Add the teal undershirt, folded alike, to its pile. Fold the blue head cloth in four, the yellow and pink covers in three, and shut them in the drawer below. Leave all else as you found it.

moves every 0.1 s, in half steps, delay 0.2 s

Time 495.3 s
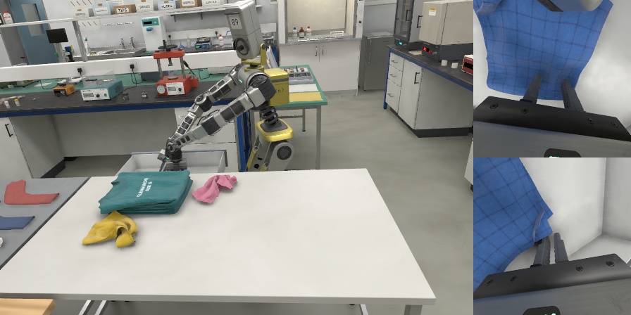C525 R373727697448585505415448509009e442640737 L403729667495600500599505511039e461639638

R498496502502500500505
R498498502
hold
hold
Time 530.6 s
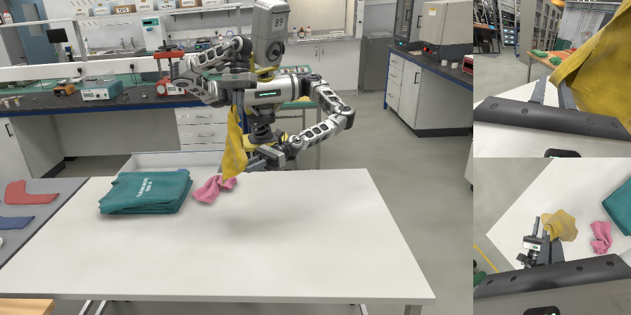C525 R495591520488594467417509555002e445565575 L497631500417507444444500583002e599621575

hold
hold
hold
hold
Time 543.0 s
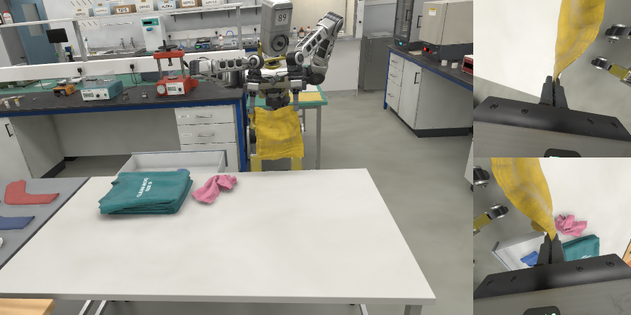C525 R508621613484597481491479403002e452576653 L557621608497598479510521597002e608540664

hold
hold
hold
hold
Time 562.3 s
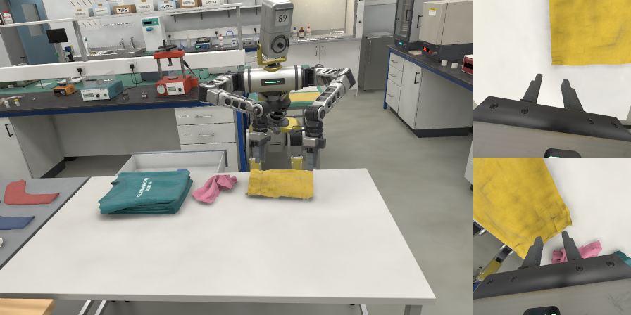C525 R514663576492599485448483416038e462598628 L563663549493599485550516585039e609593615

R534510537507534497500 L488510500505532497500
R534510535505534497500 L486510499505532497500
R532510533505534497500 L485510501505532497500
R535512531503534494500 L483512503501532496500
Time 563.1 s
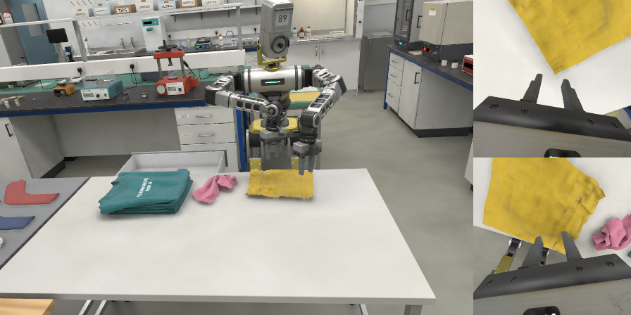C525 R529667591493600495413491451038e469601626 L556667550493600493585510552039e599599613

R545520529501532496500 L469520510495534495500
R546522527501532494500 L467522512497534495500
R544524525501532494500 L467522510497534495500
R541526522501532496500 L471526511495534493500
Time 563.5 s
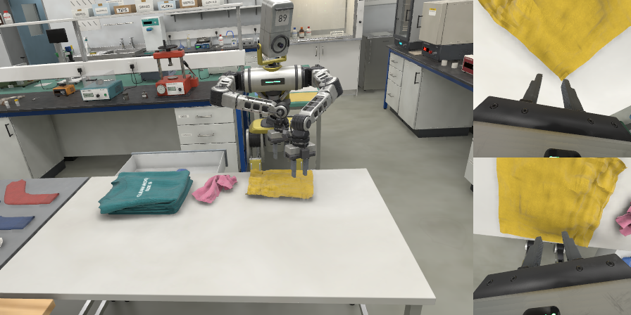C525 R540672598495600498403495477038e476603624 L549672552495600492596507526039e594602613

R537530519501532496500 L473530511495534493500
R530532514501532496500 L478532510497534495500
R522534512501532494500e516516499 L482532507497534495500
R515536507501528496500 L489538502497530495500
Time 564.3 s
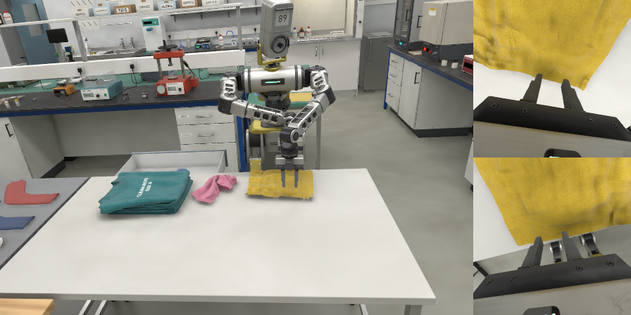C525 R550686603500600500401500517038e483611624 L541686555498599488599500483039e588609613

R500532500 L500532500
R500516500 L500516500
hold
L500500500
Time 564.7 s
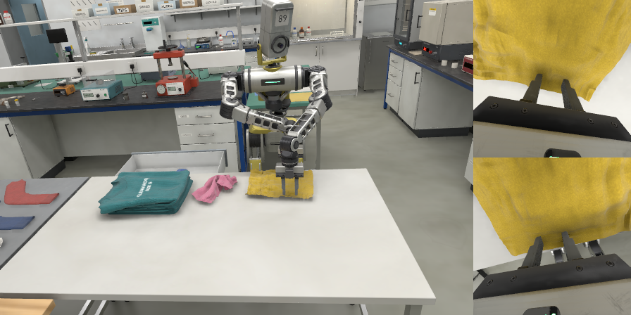C525 R550694603500600500402500518038e485617625 L541694555498599489598500482039e585615614

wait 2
R500502500 L500502500
R500506500
R500508500 L500504500
R500506500
R500506500 L500504500
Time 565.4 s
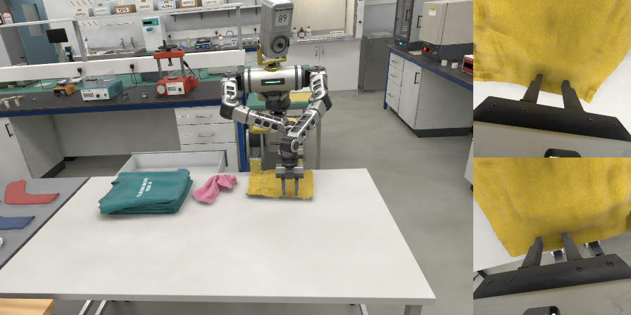C525 R550695603500600500402500518038e485618625 L541695555498599488598500483039e585615615

R500506500500500500492 L498502500500500500494
L498504498
R500508500500500500503 L500504498
hold
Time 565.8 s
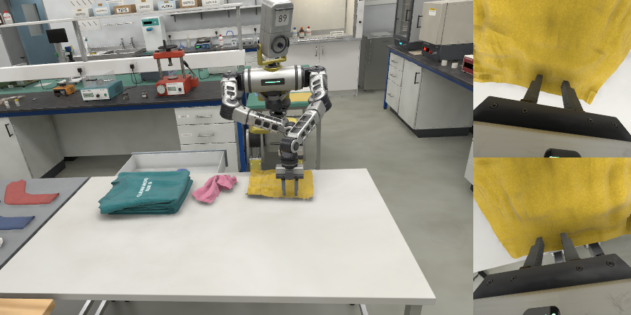C525 R550696603500600500402500518031e485618625 L541695555498599488598500483033e584616615

R498506502502500500490 L502504500500500500490
R498506502502500500490 L500506500500500500490
R500506500500500500500 L500506500500500500504
R500506500500500500503
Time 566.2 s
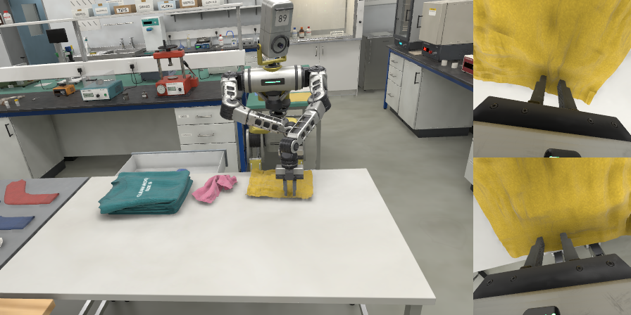C525 R550696603500600500402500518024e485618625 L541696555498599488598500483023e584616615

R500506500500500500495 L502506500500500500490
R498506500500500500490 L502508500500500500490
hold
R498508500500500500504 L500508500500500500503
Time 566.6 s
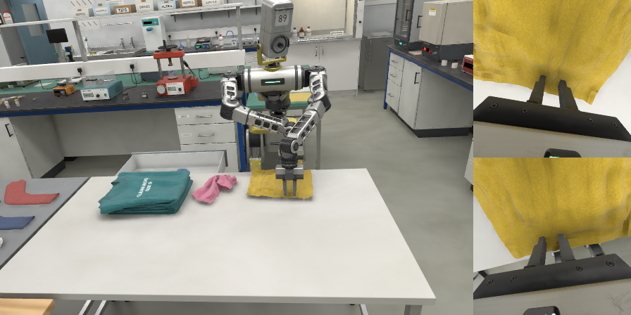C525 R550696603500600500402500518017e485618625 L541696555498599488598500483017e584616615

R500508500500500500495 L500508500500500500494
R498506502500500500490 L500508500502500500490
R498506502
R500508500502500500503 L502508500500500498503
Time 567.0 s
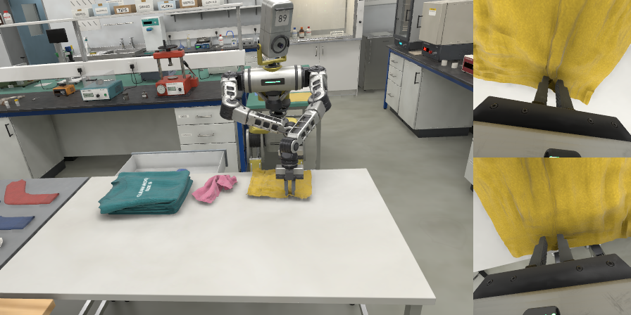C525 R550696603501600500402501518019e485618625 L541696555498599488598500483011e584616615

R500508500502500502497 L502508500500500500497
L500508500500500500500
R498506502500500500503 L502508500500500500503
hold
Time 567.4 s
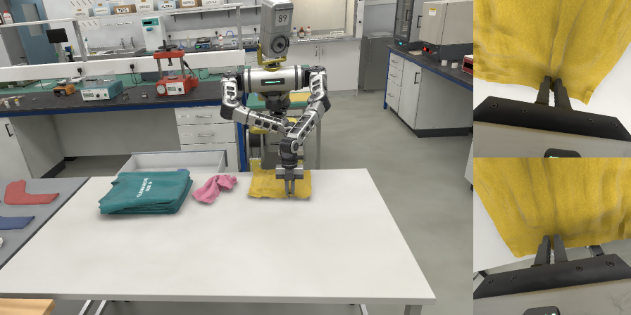C525 R550696603500600500402500518005e485618625 L541696555498599488598500483005e584617615

R498508500500500500495 L502508500500500500495
hold
hold
R498506502
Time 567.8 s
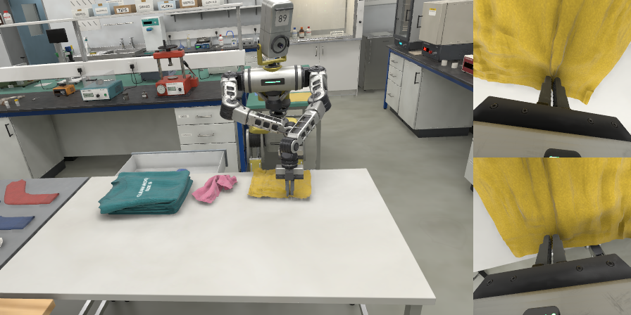C525 R550696603500600500402500518002e485618625 L541696555497599488598500483002e584616615

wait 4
R498500500 L500500500
R498490502 L500490500
R498476502 L500478500500500498500
R500466500 L500466500
R498462500 L498462500
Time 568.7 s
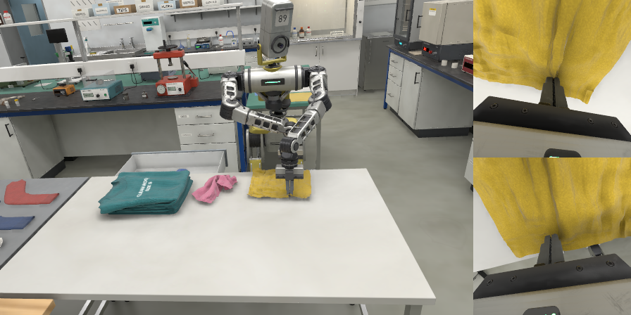C525 R550695603500600500402500517002e484618625 L541695555497599488598500483002e585616615

R498464500 L500462500
R498466500502500500500 L500466502
R500470502 L498470502
R500478502 L498478500
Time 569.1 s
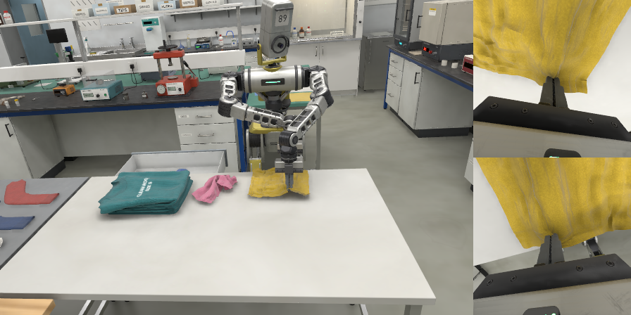C525 R549687603500600500402500518002e483614625 L541687555498599488598500483002e587611614

R498486500 L500486500
L500494500
R500498500 L500498500
hold
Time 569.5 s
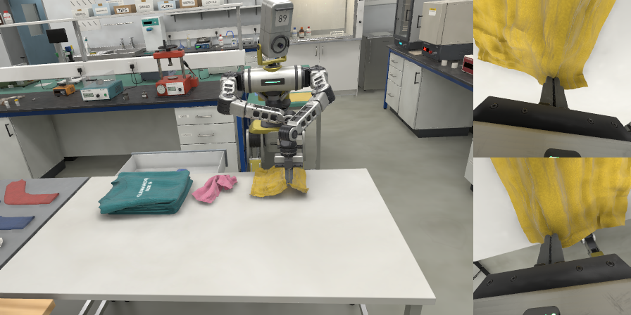C525 R549682603500600501402500518002e482611624 L541682555498599488598500483002e588607613

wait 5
R502502500
hold
hold
hold
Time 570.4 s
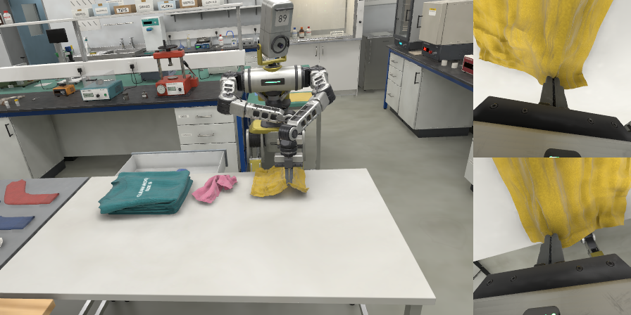C525 R549682603500600501402500518002e482611624 L541682555498599488598500483002e588607613

R496490501 L496492499
R491480502 L490480500
R485468501e484476499 L484468501
R483462503e480472500 L481462502502500498500
R483458503e480470500 L481456502
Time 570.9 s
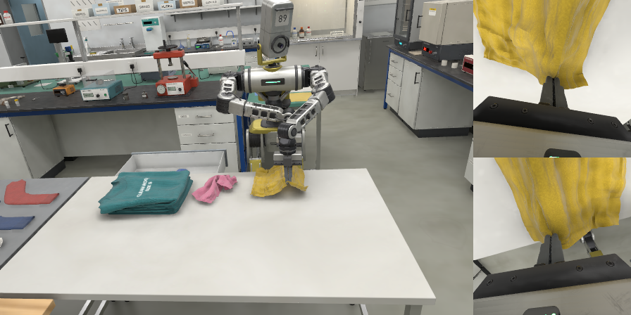C525 R548678604500600501402500518002e480609624 L539678555498599488598500483002e587605613

R485456503e477472502 L481456504
R485456503500498500500e481480502 L485458503
R487456502e481478502 L487456502e494482501
R489458504 L491458502502500500500e495478503
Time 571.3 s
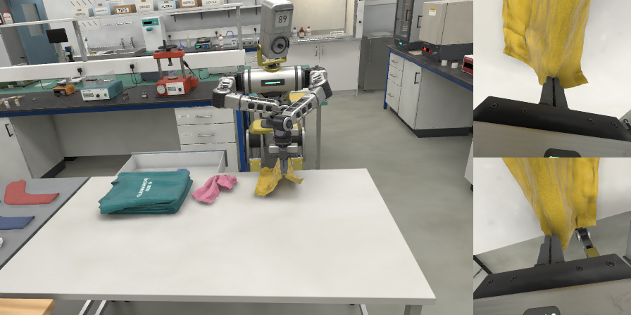C525 R545670604500600500402500517002e477604624 L536670556499599489598499483002e585603614

R489456504 L496458501
R489456504500498500500 L498454502502498500500
R491456504 L498456502
R493456505500496500500 L500456502500496500500
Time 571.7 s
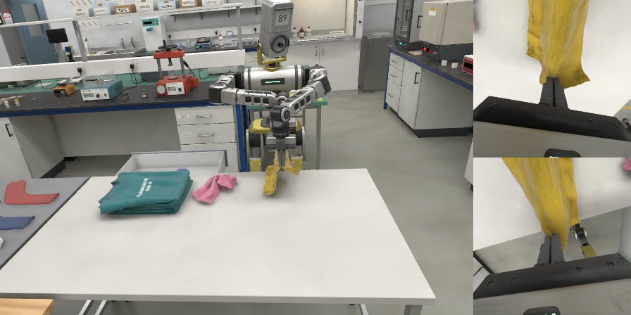C525 R542659605500600500401500516002e473598625 L534659556499600490599500483002e583596614

R493456505 L501456504500496500500
R493456507500496500500 L503454505502496500500
R495454507 L501454504502496500500
R495454507502496500500 L499456506500496500500
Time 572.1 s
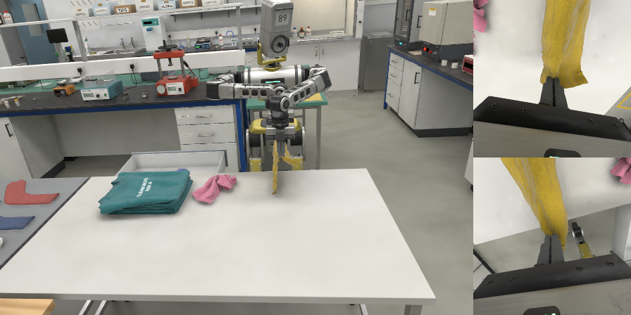C525 R540651606500600500401500514002e471595626 L534651557499600490599500485002e584592615

R495456507 L500456508500496500500
R497460507500496500500 L501458506
R499466506 L501464506502498500500
R499474504 L499474504
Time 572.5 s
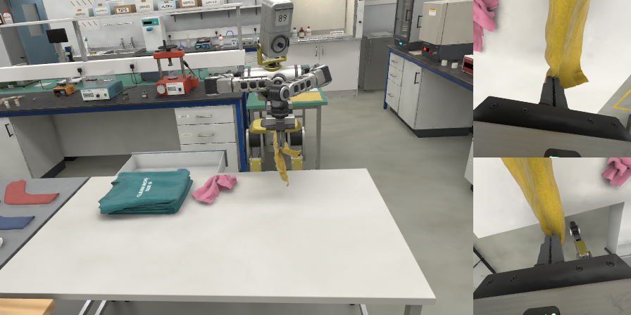C525 R539640608500600500401500511002e470589627 L534640558499600491599500488002e584586616

R500482502 L500482502500498498500
R500490502
R500496502500498500500
R500500500e500494502 L502500500
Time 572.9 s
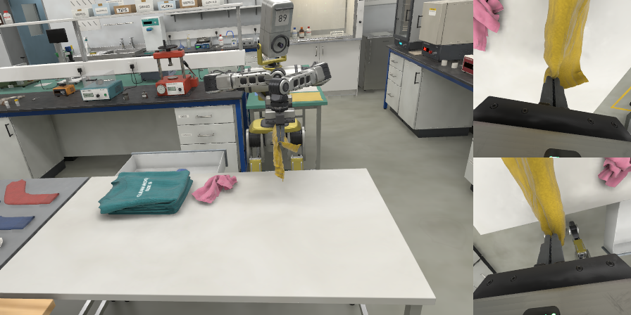C525 R539636608500600500401500511002e470587627 L534636559500600492599500489002e584585616

Re500494502
hold
hold
hold
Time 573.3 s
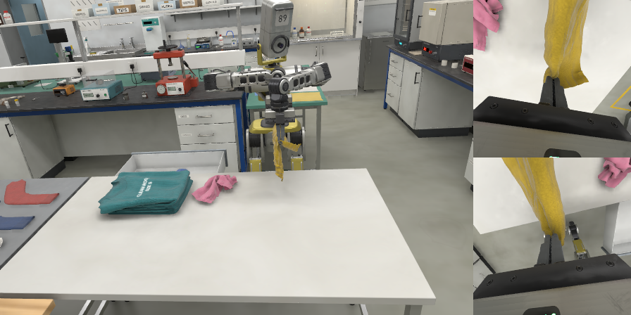C525 R539636608500600500400500510002e470586628 L534636559500600492599499489002e584584616

hold
hold
hold
hold
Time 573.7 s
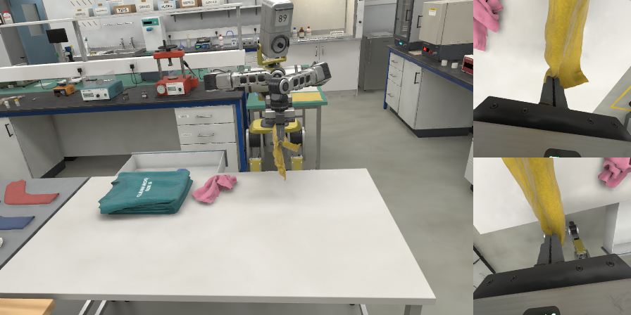C525 R539636608500600500400500510002e470586628 L534636559500600492599499489002e584584616

hold
hold
hold
hold
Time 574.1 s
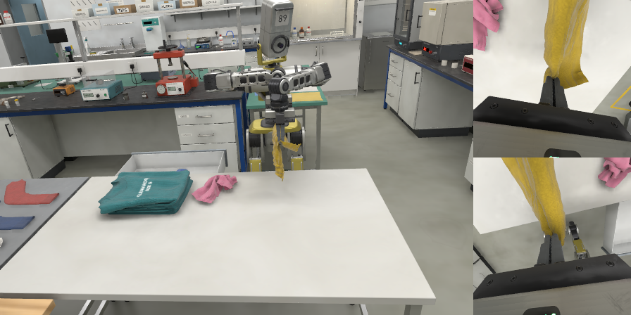C525 R539636608500600500400500510002e470586628 L534636559500600492599499489002e584584616

hold
hold
hold
hold
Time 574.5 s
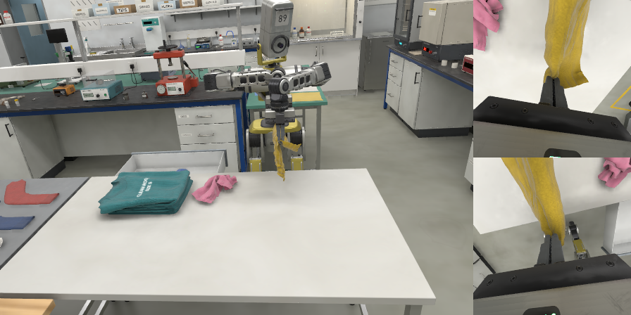C525 R539636608500600500400500510002e470586628 L534636559500600492599499489002e584584616

hold
hold
L500500500500498502500
R497500506500494498500 L507498503500492502500
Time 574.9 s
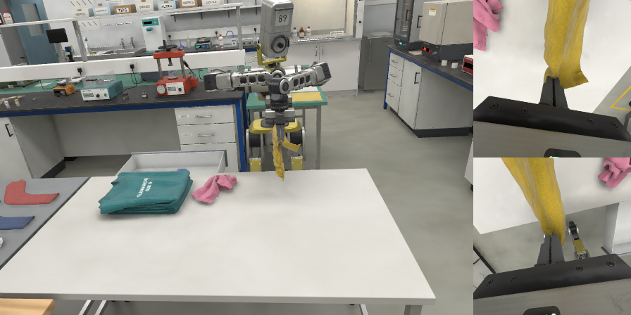C525 R539636608500600500400500510002e470586628 L534636559500600492599499489002e584584616

R492498511500484498500 L519496508502484500500
R487496514500474500500 L530496514502476500500
R484494517502468500500 L537496517502468500500
R482494517502466500500 L541494520502464500500
